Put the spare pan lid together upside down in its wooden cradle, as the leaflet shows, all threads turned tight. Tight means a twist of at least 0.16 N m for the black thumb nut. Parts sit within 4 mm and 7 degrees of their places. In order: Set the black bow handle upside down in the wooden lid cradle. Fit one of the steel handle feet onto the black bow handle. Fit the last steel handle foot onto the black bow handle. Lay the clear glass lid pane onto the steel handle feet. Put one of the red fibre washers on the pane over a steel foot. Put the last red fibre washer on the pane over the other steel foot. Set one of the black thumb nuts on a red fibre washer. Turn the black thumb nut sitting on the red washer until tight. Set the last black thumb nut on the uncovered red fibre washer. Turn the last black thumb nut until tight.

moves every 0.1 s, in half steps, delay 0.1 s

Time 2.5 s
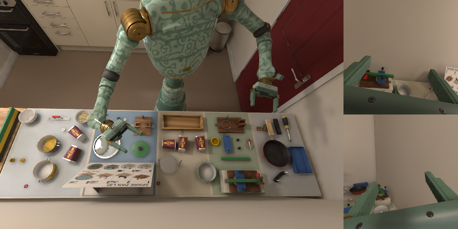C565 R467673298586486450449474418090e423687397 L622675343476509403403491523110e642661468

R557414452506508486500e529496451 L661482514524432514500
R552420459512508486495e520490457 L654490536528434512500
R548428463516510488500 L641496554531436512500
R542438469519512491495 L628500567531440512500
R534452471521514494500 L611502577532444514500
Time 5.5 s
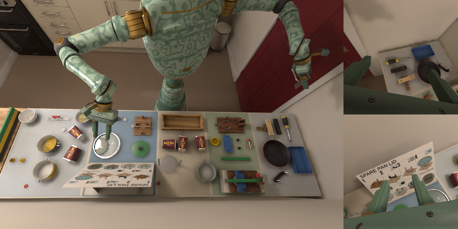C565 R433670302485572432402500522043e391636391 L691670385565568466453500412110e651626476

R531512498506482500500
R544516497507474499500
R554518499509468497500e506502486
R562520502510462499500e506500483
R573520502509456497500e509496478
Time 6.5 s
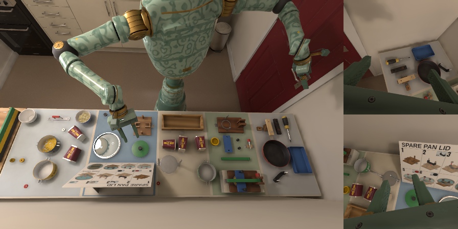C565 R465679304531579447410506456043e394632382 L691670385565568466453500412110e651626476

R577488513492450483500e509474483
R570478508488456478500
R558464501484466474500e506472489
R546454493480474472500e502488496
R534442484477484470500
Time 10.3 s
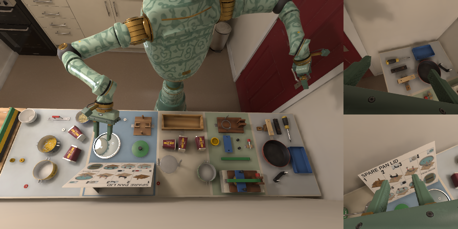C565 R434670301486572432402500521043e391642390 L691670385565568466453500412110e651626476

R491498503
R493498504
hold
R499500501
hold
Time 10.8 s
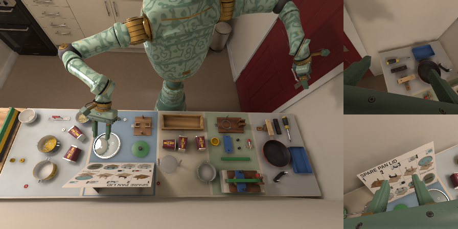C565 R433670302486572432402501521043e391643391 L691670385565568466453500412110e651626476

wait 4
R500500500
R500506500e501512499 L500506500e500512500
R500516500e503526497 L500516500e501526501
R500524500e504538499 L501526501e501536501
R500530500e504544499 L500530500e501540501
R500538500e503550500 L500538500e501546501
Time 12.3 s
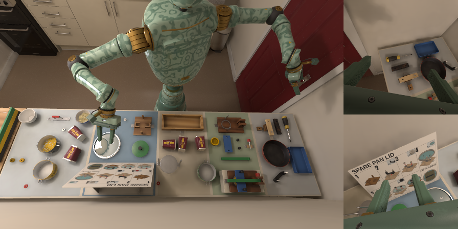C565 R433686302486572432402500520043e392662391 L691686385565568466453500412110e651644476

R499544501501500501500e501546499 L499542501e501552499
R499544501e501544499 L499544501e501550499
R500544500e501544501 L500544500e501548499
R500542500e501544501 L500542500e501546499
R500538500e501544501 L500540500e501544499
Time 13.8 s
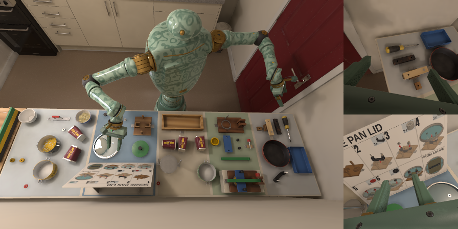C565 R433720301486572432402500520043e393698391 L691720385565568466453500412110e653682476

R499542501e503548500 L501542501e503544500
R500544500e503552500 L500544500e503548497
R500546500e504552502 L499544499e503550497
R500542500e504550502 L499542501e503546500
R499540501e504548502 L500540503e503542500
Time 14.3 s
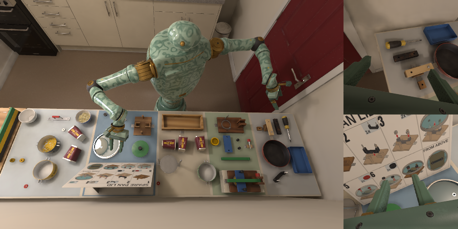C565 R433732301486572432402500520043e394712391 L691732385565568466453500412110e654694476

R499540501e504550502 L500540503e503542500
R499538501e506550500 L500538500e503544500
R500532500e504546499 L500530500e503540500
R501522501e504536499 L500520500e503532500
R500512503e503522500 L500510500e500520500
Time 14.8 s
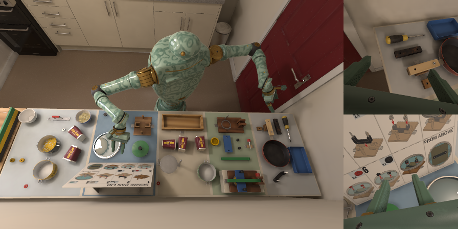C565 R433742301486572432402500520043e395724392 L691742385565568466453500412110e654705476

Re501510501 L500506503e500508500
hold
hold
hold
B501501496
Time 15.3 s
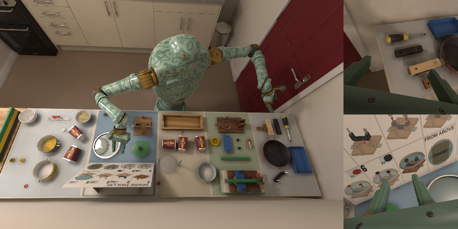C565 R433744302486572432402500520043e396727391 L691744385565568466453500412110e654708476

B504505485
B508511469
L501502499 B512516454
B516520442
B519523433
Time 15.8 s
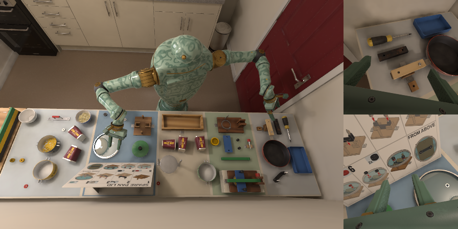C565 R426744308480572433404500528043e396727400 L690744370562568461446500416110e661708464

B520524428
B520523429
B519522432
B516520441
B513516453
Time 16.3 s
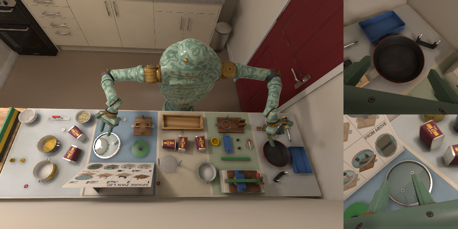C565 R408744332463572441415500553043e403728427 L679744319549568446425500433110e676708422

B509511467
B504506483
hold
hold
hold
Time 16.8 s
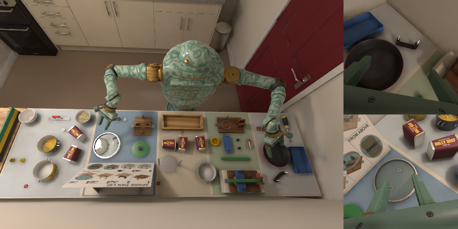C565 R404744340458572444420500560043e408728437 L673744306544568442420500440110e678708404

hold
hold
hold
L511508482501500501500
L521520458503500503500
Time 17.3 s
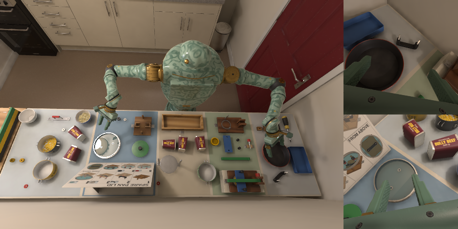C565 R404744340458572444420500560043e408727437 L673744306544568442420500440110e678708404

L529532440503500503500
L532534437504500502500
L526526451
L517518465501500501500
L521520461503500503500
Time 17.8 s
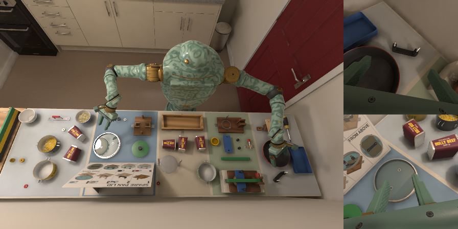C565 R404744340458572444420500560043e408727437 L680751292543571444420500440110e675714393

L530530444503500503500
L536542428503500503500
L540546419504500504500
L533538433
L524524453501500501500
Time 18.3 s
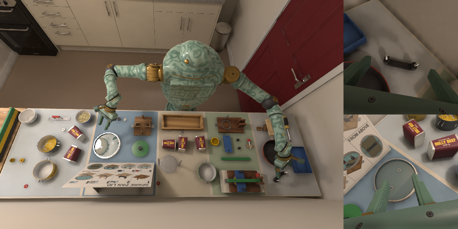C565 R404744340458572444420500560043e408727437 L689761275540575447420500440110e667720378

L514510476
hold
hold
hold
L504516496500502500500
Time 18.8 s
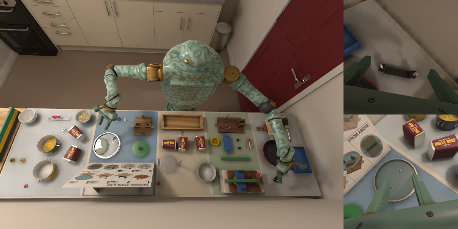C565 R404744340458572444420500560043e408727437 L691763271540575448420500440110e662722372

L507536490500504500500
L507550490
L504552496
L501546501
L500536503
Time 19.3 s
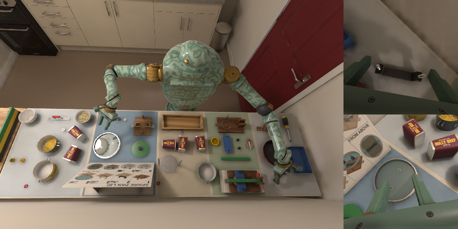C565 R404744340458572444420500560043e408727437 L693774269539575447419500441110e659725369

L500522503
L500508500
hold
L500498500500500500477
hold
hold
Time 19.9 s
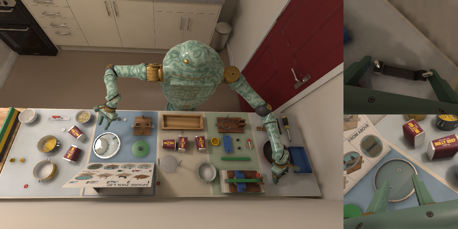C565 R404744340458572444420500560043e408727437 L693778269539575447419500441110e658727369

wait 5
L500498500500500500492
hold
hold
hold
hold
L500498503
hold
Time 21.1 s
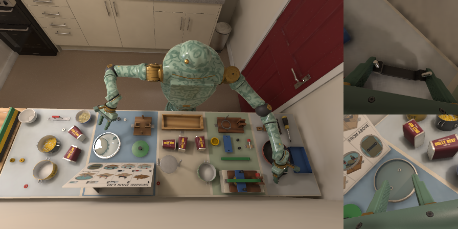C565 R404744340458572444420500560043e408727437 L693778269539576447419500441093e658727369

hold
hold
L498476504500502500500
L495450510500504500500
L491424522500508500500
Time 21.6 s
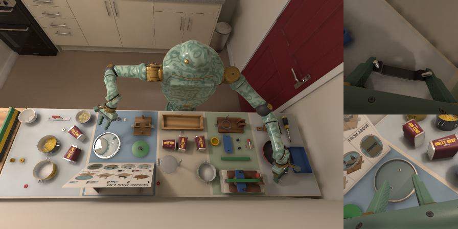C565 R404744340458572445420500560043e408727437 L692776269538575447419500442093e659727370

L485410533500514500500
L473406542497518500500
L459412547497518500500e545458560
L438430547499520501500
L423450547500520500500
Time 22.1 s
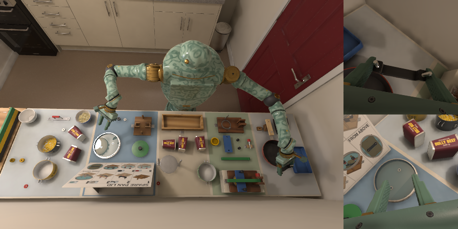C565 R404744340458572444420500560043e408727437 L685752279532574441412500453093e670718382

L425472540500516500500
L435486530500512500500
L451494521501510501500
L461496514501508501500
L447496519499508501500
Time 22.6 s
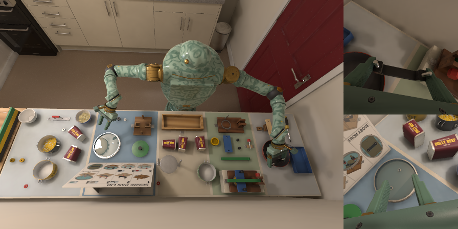C565 R404744340458572444420500560043e408727437 L669747287524574437407500464093e675714391

L427494527499512499500
L410492535500514500500
L400492536500516500500
L398494532500516500500
L401494529499516501500
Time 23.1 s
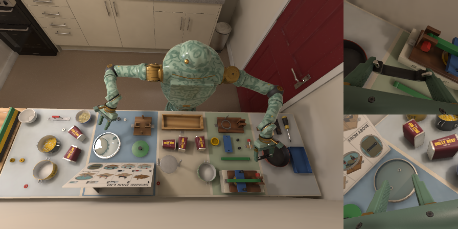C565 R404744340458572444420500560043e408727437 L647745295517573434403500475093e675713393

L423494520499512501500
L446496515500510500500
L457496510500508500500
L453496508500508500500
L429496509500510500500
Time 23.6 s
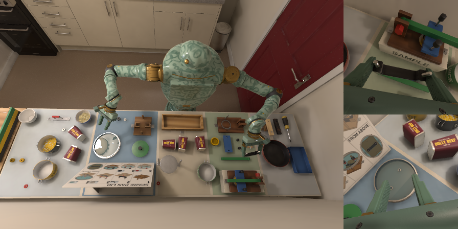C565 R404744340458572444420500560043e408727437 L630744299511573432401500484093e674715390

L406494511499514499500
L394494503497516500500
L398496494499516501500
L418496489500514500500
L444498490500510500500
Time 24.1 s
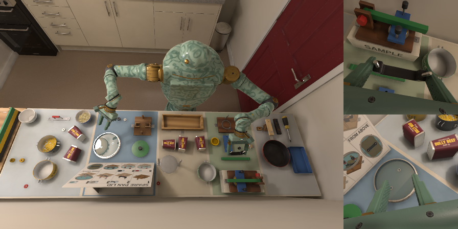C565 R404744340458572444420500560043e408727437 L608743300503572431400500496093e666720376

L472498493
hold
hold
hold
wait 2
B499497500
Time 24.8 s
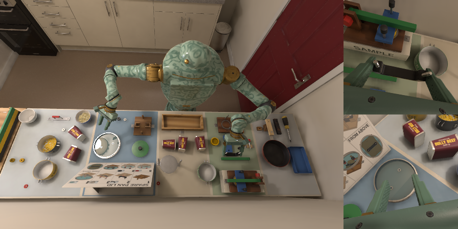C565 R404744340458572444420500560043e408727437 L601743298500572431400500500093e662721371

B497493500
L497498503 B494487500
B492482500
B490477500
B488472500
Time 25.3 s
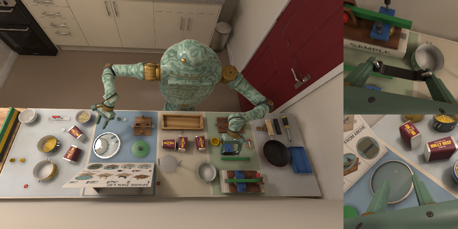C565 R399744342458572444420500560043e403727439 L596743300500572431400500500093e657721373

B486468500
B485464500
B483461500
B482458500
B481456500
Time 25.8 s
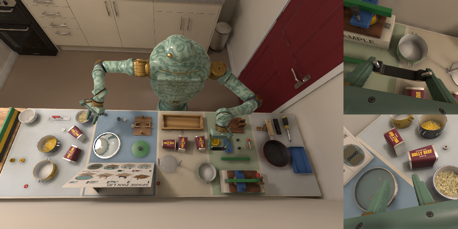C565 R381744350458572445420500560043e386727447 L578743308500572431400500500093e640721381

B481455500
B480454500
B480453500
B480453500
B480454500
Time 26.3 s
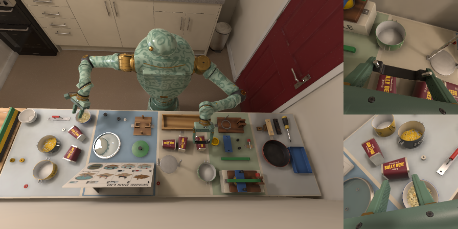C565 R357744360458572444420500560043e362727457 L554743318500572431400500500093e616721391

B481456500
B482458500
B484462500
B485465500
B486469500
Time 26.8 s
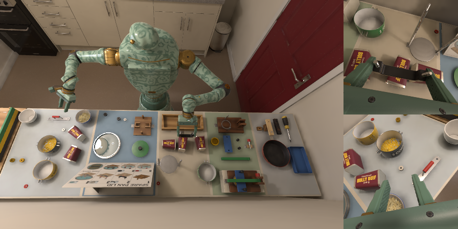C565 R334744370458572444420500560043e339728467 L531743328500572431400500500093e593721401

B488473500
B490477500
B493482500
B495488500
B497493500
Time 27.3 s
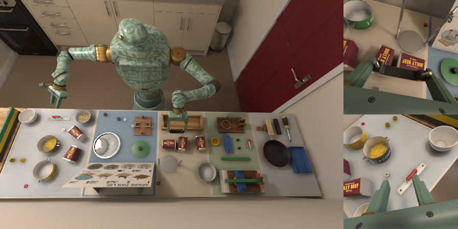C565 R321744376458572444420500560043e325728473 L518743334500572431400500500093e579721407

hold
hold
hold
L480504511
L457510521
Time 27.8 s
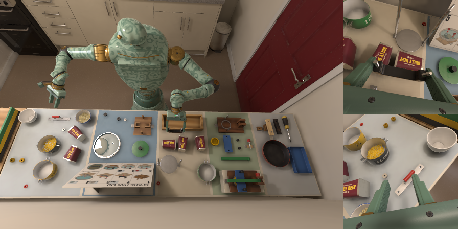C565 R319744377458572444420500560043e324728474 L516743335500572431400500500093e578721408

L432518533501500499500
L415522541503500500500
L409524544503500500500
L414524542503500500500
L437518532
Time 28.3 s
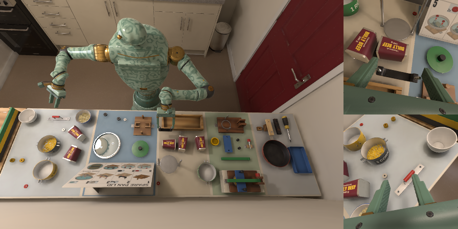C565 R319744377458572445420500560043e324727474 L501747342500573431400500500085e567725397

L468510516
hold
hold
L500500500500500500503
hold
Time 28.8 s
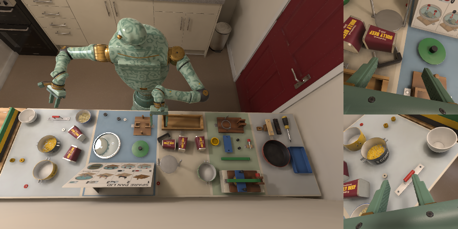C565 R319744377458572444420500560043e324727474 L490750347500573432400500500085e560726393

L500500500503500500500
L504508496511496503500
L509518489520490506500
L513526485528488507500
L512528483532486508500
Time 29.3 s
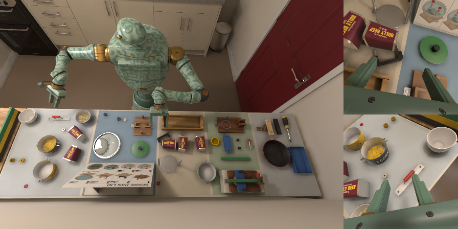C565 R319744377458572444420500560043e324728474 L490752346501578438400498496088e560725392

L510528485534486510500
L510526485534486510522
L512526483532486508500
L512528483532486508500
L510528485534486510500
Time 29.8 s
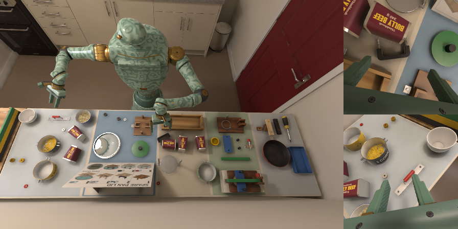C565 R319744377458572444420500560043e324728474 L494760342500593464402493482110e558724391

L510526485535484508500
L510526485534486507500
L510526485532486508500
L510524485534486510500
L512524483534486510500
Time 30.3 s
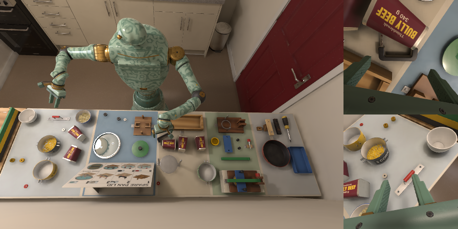C565 R319744377458572444420500560043e324728474 L496768337496600495406494467110e553724388

L512524483532486508500
L508524485531486507500
L507520488527488505500
L506514492521490505500
L504506496
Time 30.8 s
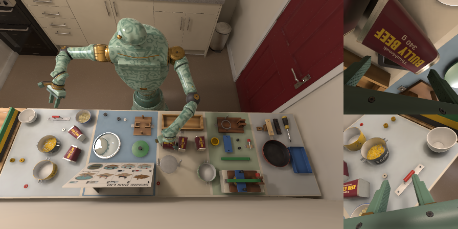C565 R319744377458572444420500560043e324727474 L499774333487596523411499454110e543723383

hold
hold
L500500500500498500500
L500506500
L500510500
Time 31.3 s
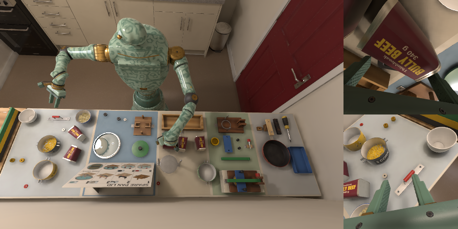C565 R319744377458572444420500560043e324727474 L499775333485595527412500452110e541723382

L503510500
L503510500
L501512501
L500512500
L500510500
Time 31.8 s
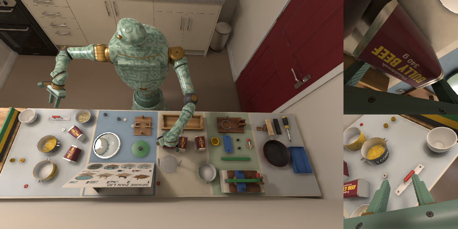C565 R319744377458572444420500560043e324727474 L500778333485595527412500452110e540725382

L500510500
L501510501
L501510501
L500512500
L500510500
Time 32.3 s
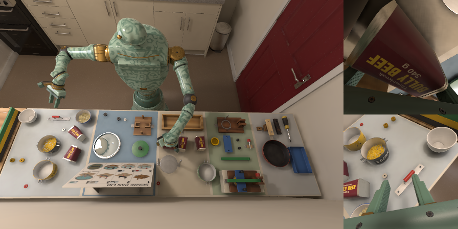C565 R319744377458572444420500560043e324727474 L500781332485595527412500452110e540727383

hold
hold
L499498501500500500477
hold
L500498500
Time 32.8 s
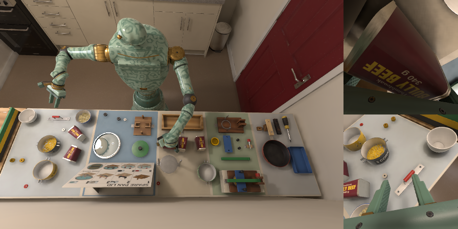C565 R319744377458572444420500560043e324727474 L500783332485595527412500452110e539727383

hold
hold
L500498503500500500492
hold
hold
hold
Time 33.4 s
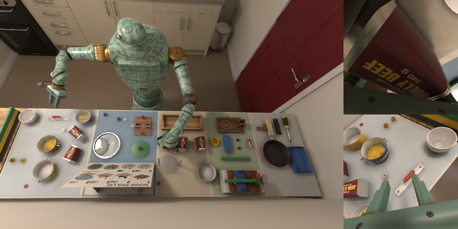C565 R319744377458572444420500560043e324727474 L500782333485595527412500452093e540727383

L497480503
L491458505
L488434508
L487422509496502498500
L484426509483506497500
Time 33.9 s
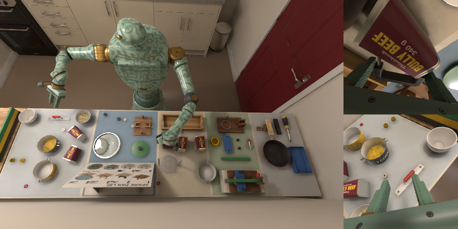C565 R319744377458572444420500560043e324728474 L498772334485595526412500452093e541724382

L483444511473508495500
L481460509468510492500
L483474508466510490500
L483480505464510490500
L483484505462510492500
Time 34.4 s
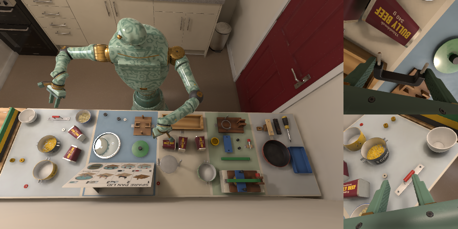C565 R319744377458572444420500560043e324727474 L493761336493600501409494460093e548718384

L483486508465512492500
L483486508465512492500
L483486505465510492500
L483484505465510492500
L481484506464510490500
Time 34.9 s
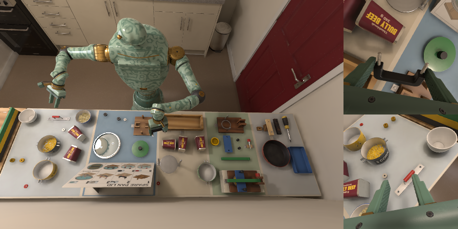C565 R319744377458572444420500560043e324727474 L488757337500595468405490472093e552720386

L481484506464510490500
L481484506464510490500e497518503
L483482508464512490500
L483480508464512490500
L481480506464510490500
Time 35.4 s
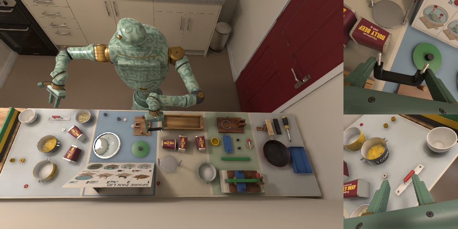C565 R319744377458572444420500560043e324727474 L483752339503579438402491485093e552723387

L480482508465510492500
L480480508465510492500
L480480511462510492500
L480480511464510490500
L483482508469510490500
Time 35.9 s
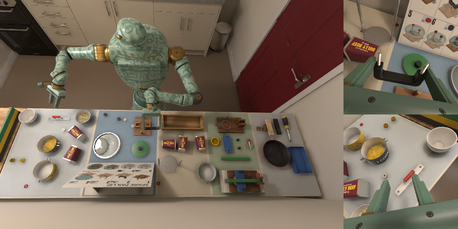C565 R319744377458572444420500560043e324727474 L479748340502557418400496495093e549727387

L487486507475508493500
L493492504
L497496503494502500500
hold
hold
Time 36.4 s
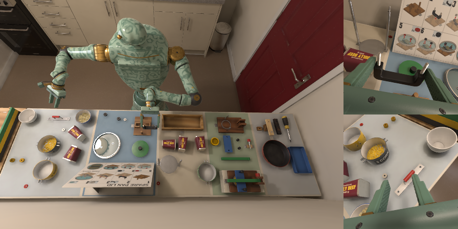C565 R319744377458572444420500560043e324727474 L476745342499541409400500501093e548729387

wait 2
B498498500
B493492500
B487484500
B481477500
B477472500
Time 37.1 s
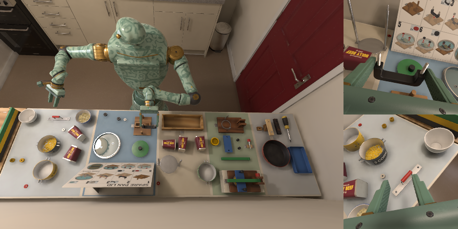C565 R316744379458572445420500560043e320727477 L473745344499541409400500501093e545729390

B477472500
B480476500
B485483499
B492491500
hold
